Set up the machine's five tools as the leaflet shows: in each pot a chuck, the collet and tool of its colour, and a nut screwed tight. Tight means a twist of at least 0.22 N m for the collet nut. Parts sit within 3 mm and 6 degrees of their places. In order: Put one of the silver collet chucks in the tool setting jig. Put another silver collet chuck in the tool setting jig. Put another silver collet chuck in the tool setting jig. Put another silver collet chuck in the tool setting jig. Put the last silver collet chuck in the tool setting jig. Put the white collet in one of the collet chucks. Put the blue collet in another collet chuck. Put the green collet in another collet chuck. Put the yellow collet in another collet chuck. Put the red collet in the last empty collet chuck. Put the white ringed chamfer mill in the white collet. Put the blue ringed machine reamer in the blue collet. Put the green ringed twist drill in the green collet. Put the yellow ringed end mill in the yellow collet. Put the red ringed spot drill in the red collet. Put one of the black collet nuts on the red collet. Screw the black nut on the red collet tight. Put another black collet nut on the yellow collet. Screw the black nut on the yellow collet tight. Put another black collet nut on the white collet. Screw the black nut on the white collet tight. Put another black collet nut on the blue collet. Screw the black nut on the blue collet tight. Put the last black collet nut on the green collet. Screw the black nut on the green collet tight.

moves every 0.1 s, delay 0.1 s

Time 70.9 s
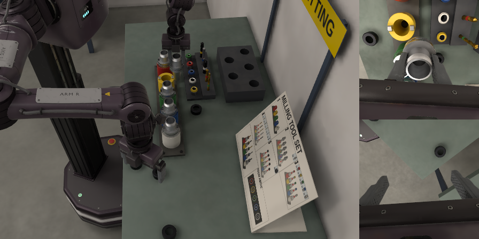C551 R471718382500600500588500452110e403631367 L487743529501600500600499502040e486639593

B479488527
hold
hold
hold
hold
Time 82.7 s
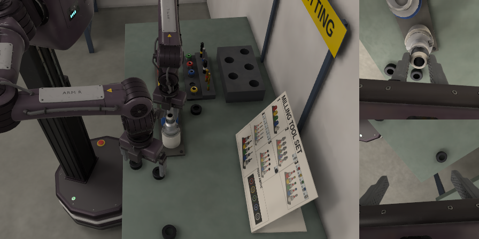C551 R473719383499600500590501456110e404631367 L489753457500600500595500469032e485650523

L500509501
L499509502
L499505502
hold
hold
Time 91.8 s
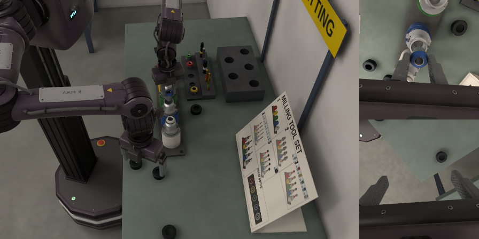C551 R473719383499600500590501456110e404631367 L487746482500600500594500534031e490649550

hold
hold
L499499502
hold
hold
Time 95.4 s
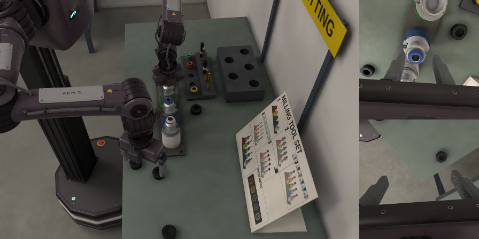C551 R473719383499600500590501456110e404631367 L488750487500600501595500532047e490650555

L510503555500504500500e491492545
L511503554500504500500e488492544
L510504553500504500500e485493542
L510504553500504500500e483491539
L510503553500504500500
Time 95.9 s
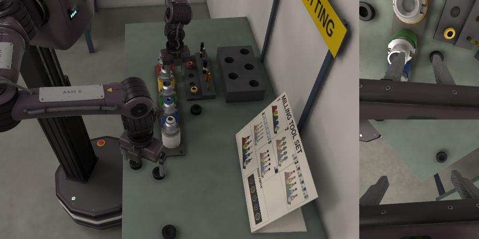C551 R473719383499600500590501456110e404631367 L495752520500600500597500524047e482644585

L510503554500504500500
L510504555500504500500
L511503554500504500500
L510503553500504500500
L511503552500504500500
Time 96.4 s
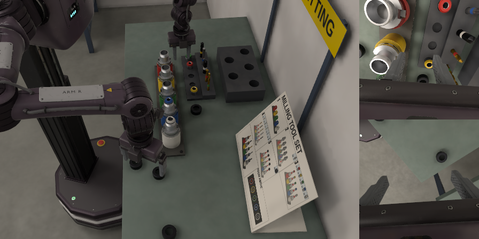C551 R473719384499600500590501456110e404631367 L501754549500600500599500516047e469641603

L511503553500504500500e483493516
L510503553500504499500
L509503551501503499500
L507503541501503500500
L505501528
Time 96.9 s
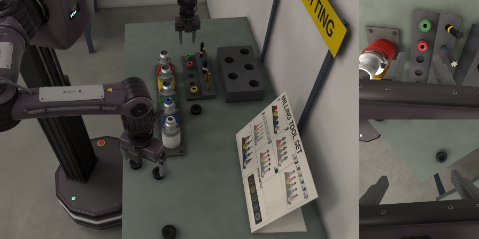C551 R473719384499600500590501456110e404631367 L507756578500600500600500509047e459639611

L502500515500501500500
hold
hold
hold
hold
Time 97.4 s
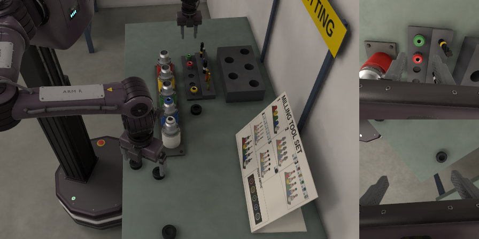C551 R473719384499600500590501456110e404631367 L509757583500600500600500508047e458639611

hold
hold
L499499499
hold
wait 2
L499510500
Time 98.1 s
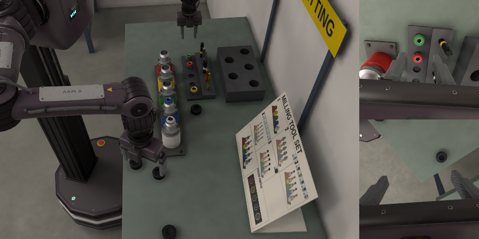C551 R473719384499600500590501456110e404631367 L509757583500600500600500508047e458639611

L500522500
L500533500
L499540499
L498543499
L499540500
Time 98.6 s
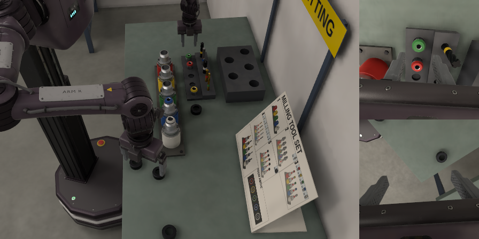C551 R473719384499600500590501456110e404631367 L509773583500600500600500508047e466647604

L499531500
L499520500
L499509500
hold
hold
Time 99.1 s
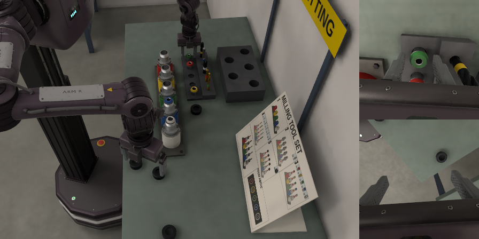C551 R473719384499600500590501456110e404631367 L509786583500600500600500508047e469654599

L499499500500500500474
hold
hold
L499499500
hold
hold
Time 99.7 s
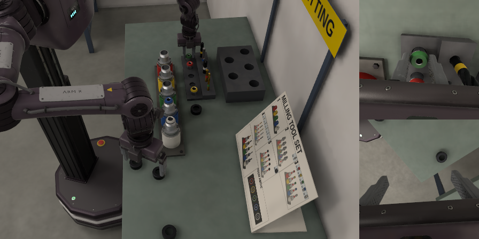C551 R473719384499600500590501456110e404631367 L509786583500600500600500508032e469654599

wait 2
L499485500
L499470497
R498499500 L497461486500502500500
L494459474500504500500
L492465462500505500500
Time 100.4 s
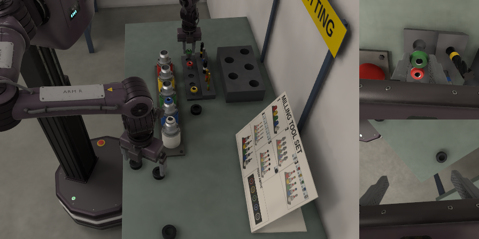C551 R473719384499600500590501456110e404631367 L508775580500600500600500506032e466648604

L491473454500507500500
L491476450500507500500
L491477450500507500500e517494485
L491477451500507500500
L490477452500507501500
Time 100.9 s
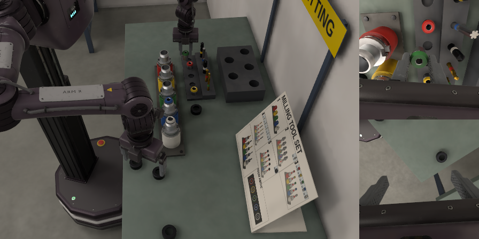C551 R473719383499600500590501456110e404631367 L504760555501600500600499494032e469643602

L489477452500507501500
L488478452500507500500
L485482452500507500500
L480486452500508500500e521500468
L475491453500508500500e520502465
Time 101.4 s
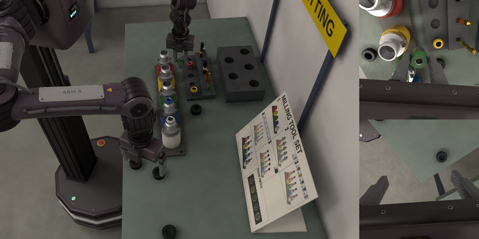C551 R473719383499600500590501456110e404631367 L498748529500600501598500481032e479642590

L472495457499507500500e517503465
L474498467499505500500e512505471
L481499478500504500500
L489500490
L497500498
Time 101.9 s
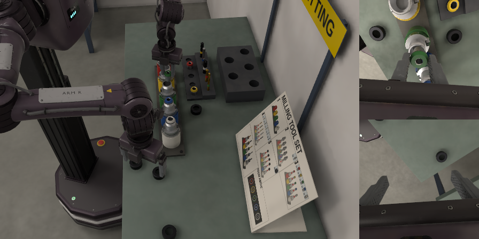C551 R472719383499600500590501456110e404631367 L485746508500600501595500469032e487644574

hold
hold
hold
hold
L499499502
hold
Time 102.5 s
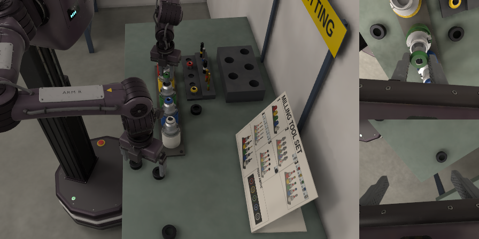C551 R473719383499600500590501456110e404631367 L485746507500600501595500469032e487644573

hold
hold
L499504501
L499510501
L498510501499500500500
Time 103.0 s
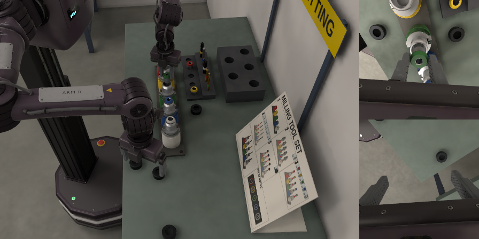C551 R473719383499600500590501456110e404631367 L485749507500600501595500469032e487646573

L499507500
L499506501
L499506501
L499508501
L499509501
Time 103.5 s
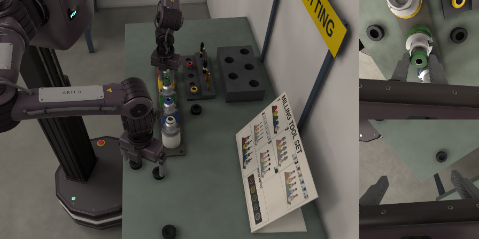C551 R473719383499600500590501456110e404631367 L485752507500600500595500469032e487648573

L499510501
L499509501
L499505502
hold
hold
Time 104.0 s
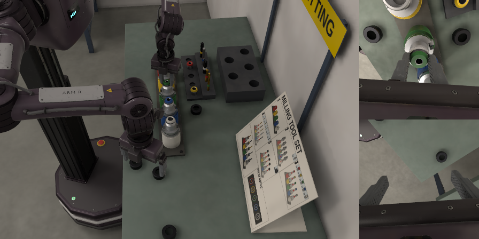C551 R473719383499600500590501456110e404631367 L485757507500600500595500469032e486650572

L499500501500500500515
hold
hold
hold
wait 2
L500487502
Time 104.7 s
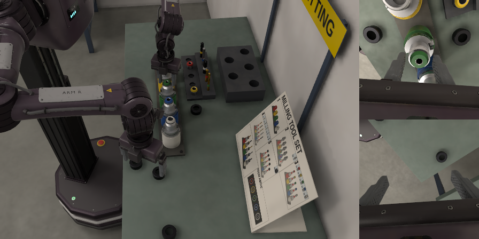C551 R473719383499600500590501456110e404631367 L485757507500600500595500469047e486650571

L503477504500502500500
L516484511500510500500
L529498519500520500500
L537506525500524500500e498490509
L540509527500526500500e499490506
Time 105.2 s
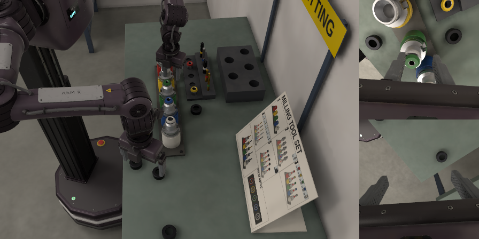C551 R472719383499600500590501456110e404631367 L494752513500600500587500450047e486644577

L539509526500526500500e500494502
L535508523500523499500e501496499
L527506518500518499500e501498498
L518504512500513500500e501499497
L508502507e501500497
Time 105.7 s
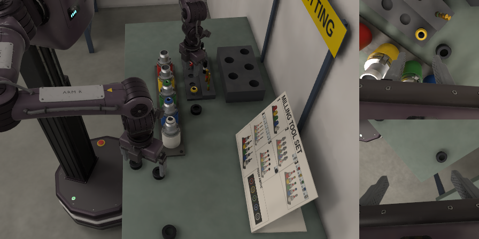C551 R473719383499600500590501456110e404631367 L512756524500600500561500421047e486642578

L502500502500502499500e501498498
hold
hold
L499509501
L499522501
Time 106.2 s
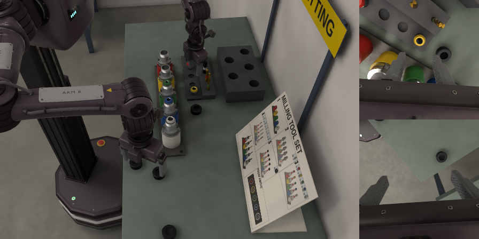C551 R473719383499600500590501456110e404631367 L514757525501600500556500417047e486641577

L498534500
L499541500
L499543500
L499539500499500500500
L499530500
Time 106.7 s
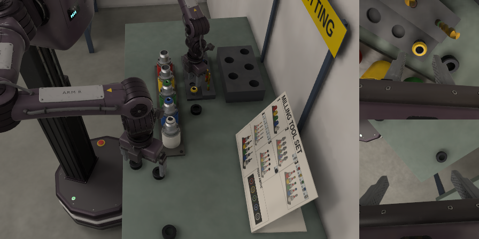C551 R473719383499600500590501456110e404631367 L514776525500600501556500417047e486653570

L499520500
L499509501
L499502501
hold
L499499501500500500474
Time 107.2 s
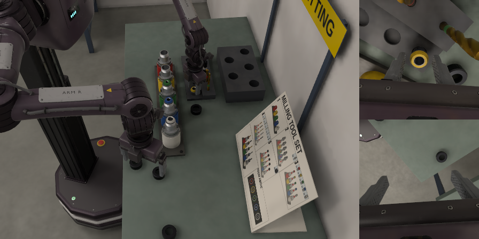C551 R473719383499600500590501456110e404631367 L514786525500600500556500417047e485660566

hold
hold
hold
hold
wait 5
L499486501e503490502
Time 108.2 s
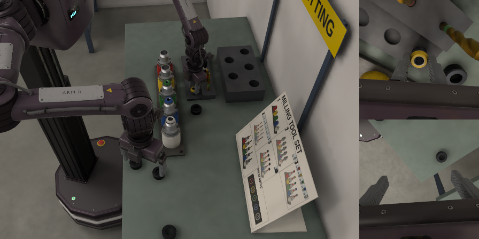C551 R473719383499600500590501456110e404631367 L514786525500600500556500417032e485660566

L499471501e504480509
L500457501e503473515
L498450501e502471517
L494447502e499470520
L488450504500501500500e496474521
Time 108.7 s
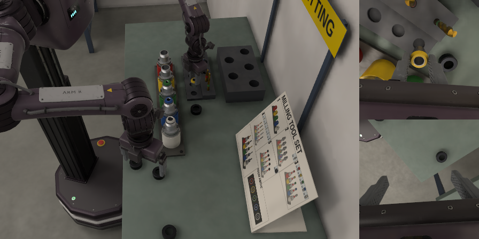C551 R473719383499600500590501456110e404631367 L514766525500600500556500417032e486645576

L481460505500510500500e495477518
L473470506500521500500
L463480509500529501500
L457486511500534501500e487498522
L456491511500533500500e487501520
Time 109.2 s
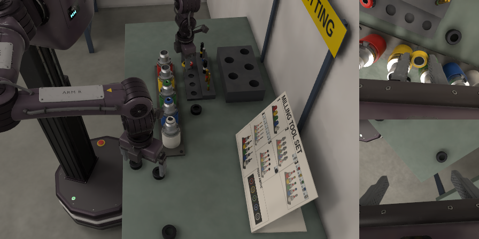C551 R473719383499600500590501456110e404631367 L502749527500600500531500405032e482636585

L459494510500529500500
L469496507500522500500
L480497505500514500500
L491498502500507500500e497503502
hold
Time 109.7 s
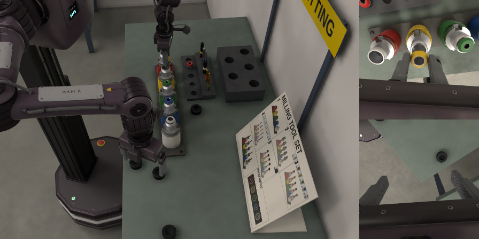C551 R472719383499600500590501456110e404631367 L483746532500600500482500402032e476636594

L499500501
hold
hold
hold
L498504500
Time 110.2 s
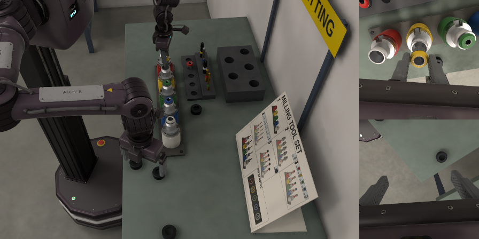C551 R473719383499600500590501456110e404631367 L482746532500600500481500402032e476636595

L498509500
L498510500
L499508500
L499507501
L499507501
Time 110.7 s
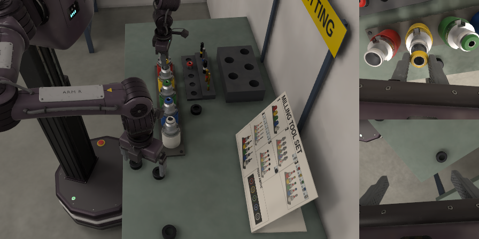C551 R473719383499600500590501456110e404631367 L482750532500600500482500402032e477639593

L499508501
L499509500
L499510500
L499510501
L499506501
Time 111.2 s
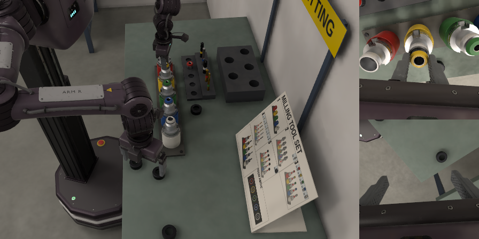C551 R473719383499600500590501456110e404631367 L482756532500600500482500402032e478642592

hold
Le499504500
hold
hold
L498500501500500500515
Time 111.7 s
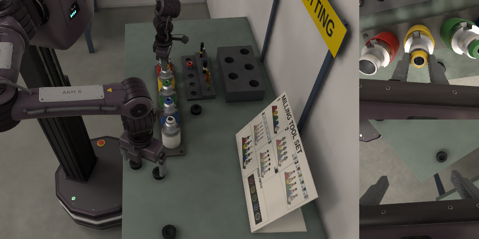C551 R473719383499600500590501456110e404631367 L482757532500600500481500402032e478643592

hold
hold
hold
L499499500
L500499500
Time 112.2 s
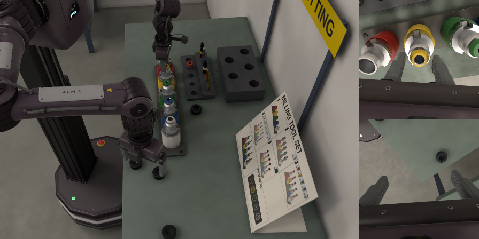C551 R472719383499600500590501456110e404631367 L482757532500600500482500402047e478643592

hold
hold
hold
L500488501
L502478504
L511484517500501500500
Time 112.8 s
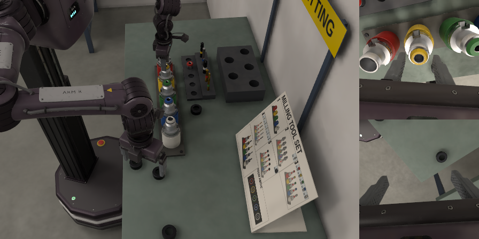C551 R473719383499600500590501456110e404631367 L482753532500600500481500402047e477642592

L521496531500503500500
L527503537500504500500
L529506539500504500500e485501516
L529508539500504500500
L527508538500504500500
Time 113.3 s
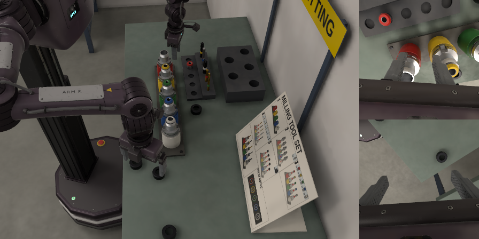C551 R473719383499600500590501456110e404631367 L496753549500600500476500403047e469639602

L527506536500504500500
L525506534500503500500
L520505528500502499500
L513503520500502499500
L506501510
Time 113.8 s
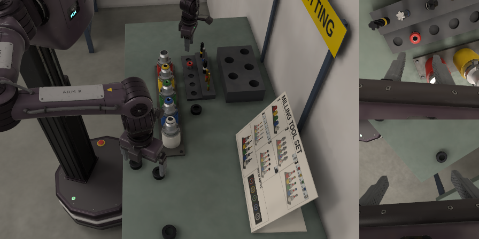C551 R473719384499600500590501456110e404631367 L510757568500600499469499405047e466639606

hold
hold
hold
hold
hold
L499499499
